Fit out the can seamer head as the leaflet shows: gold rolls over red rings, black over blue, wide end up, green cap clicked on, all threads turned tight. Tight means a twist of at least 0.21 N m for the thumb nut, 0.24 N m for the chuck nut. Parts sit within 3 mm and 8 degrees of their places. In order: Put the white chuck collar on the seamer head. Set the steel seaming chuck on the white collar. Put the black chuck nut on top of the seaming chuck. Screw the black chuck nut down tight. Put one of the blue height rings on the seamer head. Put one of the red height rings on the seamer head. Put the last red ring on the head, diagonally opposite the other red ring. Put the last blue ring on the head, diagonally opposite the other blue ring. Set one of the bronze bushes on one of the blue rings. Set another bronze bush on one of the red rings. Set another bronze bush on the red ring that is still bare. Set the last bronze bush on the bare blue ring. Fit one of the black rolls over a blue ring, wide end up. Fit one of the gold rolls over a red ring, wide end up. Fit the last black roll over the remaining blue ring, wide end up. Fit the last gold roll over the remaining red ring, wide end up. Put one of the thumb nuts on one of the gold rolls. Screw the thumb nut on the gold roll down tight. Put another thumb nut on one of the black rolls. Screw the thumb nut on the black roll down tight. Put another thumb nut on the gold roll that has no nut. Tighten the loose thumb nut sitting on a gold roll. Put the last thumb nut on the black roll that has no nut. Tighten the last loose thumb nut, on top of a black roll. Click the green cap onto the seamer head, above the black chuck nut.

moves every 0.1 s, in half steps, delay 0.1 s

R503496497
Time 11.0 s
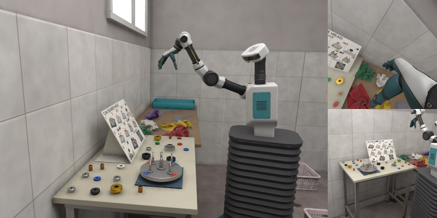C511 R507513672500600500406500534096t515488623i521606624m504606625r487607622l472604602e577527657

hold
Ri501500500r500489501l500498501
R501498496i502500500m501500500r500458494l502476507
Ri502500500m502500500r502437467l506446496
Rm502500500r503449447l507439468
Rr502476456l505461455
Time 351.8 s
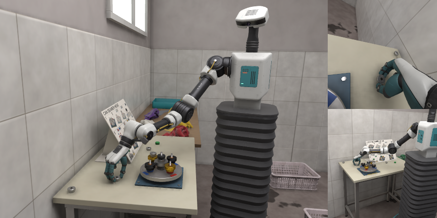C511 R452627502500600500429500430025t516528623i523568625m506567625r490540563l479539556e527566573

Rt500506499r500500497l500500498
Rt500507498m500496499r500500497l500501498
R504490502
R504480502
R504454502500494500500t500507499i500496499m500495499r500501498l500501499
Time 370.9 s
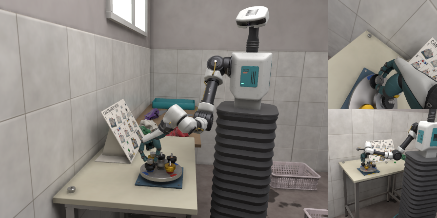C511 R488604503500600500400500497031t516523624i524569625m506569625r490542556l478542551e553579572

R503496500498376501500t499499500i500501500m500502500l500498504
R503496500498382501500r500499506l501497504
R503496500498384501500i500501500r500499504l501499505
R503496500499386498500
R501496502499388498500r500500502l500500503
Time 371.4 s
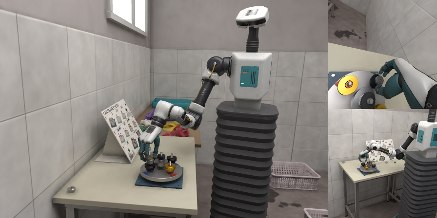C511 R488603503499600501445500417034t515522624i524571625m506572625r490540561l478539555e539580589

R501494502499392498500r500500502
R500496500500394497500t500504500i499497500m500496500r500500504l500499503
R500498500500394497500t500505500i499496500m500495500
R500500500499394496500t500505500i500496500m500495500
R500502503499402498500t500505500i500496500m500495500
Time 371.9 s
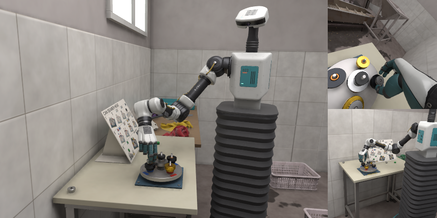C511 R488604503499600501536501407029t515525624i523569625m506569626r490540565l478539560e523568588

R501502502499412498500i500496500m500499500
R503502500500422500500t499501499i499500500m500498499
R503502500502432499500t500505498i500498499m500497498r500500499l501501499
R504500502500480500500t500510497i500496499m500495498r500500497l501500497
R504498502500536500500
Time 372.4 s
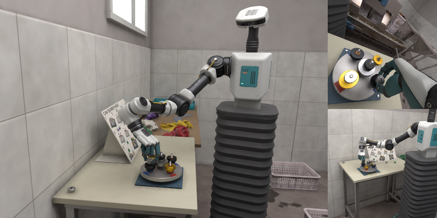C511 R487606503500600500590500456024t516527624i523567625m506566625r490540566l479539560e521555565

R502498506501568502500t499512497i499496499r500500497l501500497
R504498505500584500500t501511498r500500497l501501497
R505498503500596500500m500495499
R506498501500604500500r500500497l500500498
R506498501500608500500t503509498m500494498r500500497l500500498
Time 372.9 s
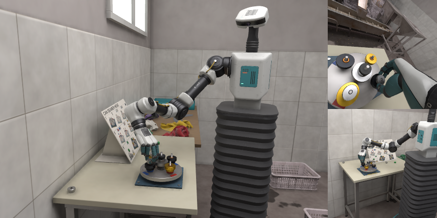C511 R487606503500600500555500416022t514529624i524566625m506566625r490540561l479540555e521565583

R506498501500608500500
R506498501498608501500r500501498l500501498
R504498499498610501500
R504498499498614501500
R504498499500616500500i499495499r499501499l500501499
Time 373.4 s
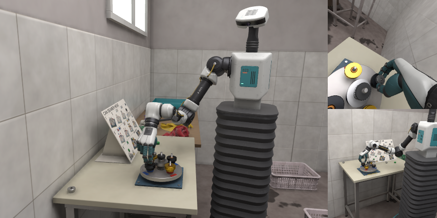C511 R487606503500600501465501406022t515528624i524566625m506565625r491541558l479540552e534578592

R504500499500618500500
R503500500501622502500
R503498500501628502500m500495499r500501499l500501499
R502498499501630502500
R502500499501628502500
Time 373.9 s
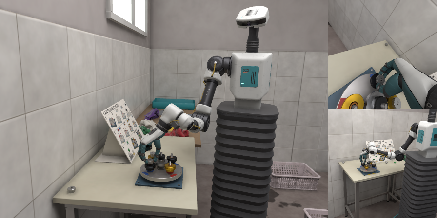C511 R488606503501600500401501483022t515528624i523566625m506565625r490542556l478542551e552580573

R502498499503626503500
R503498500503610503500
R503498500501566502500
R501498502500524500500
hold
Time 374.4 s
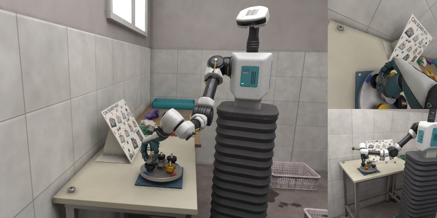C511 R488606503500600501428500569022t515528624i523566625m506565625r490542556l478542551e550565552

Rt503511498r500501500
Rt503510498i500496499m500496499
R501494502498468501500t501504499i500498499m500498499
R500490500498422501500t499499500i500501500m500501500r500499500
R500488500498388501500t499497500i500503500m500503500
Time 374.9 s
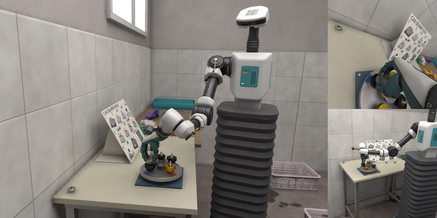C511 R488606503501600500424500565023t516528624i524566625m506565625r490543556l478542551e551567553

R500486500498376501500t499496500i500505500m500505500
R503488503498374501500t499497500i500503500
R503492503498374501500i500502500m500504500r500500501l500500501
R504494502498376501500t500498500r500499504l500498504
R503494500498378501500i500501500r500499503l500499503
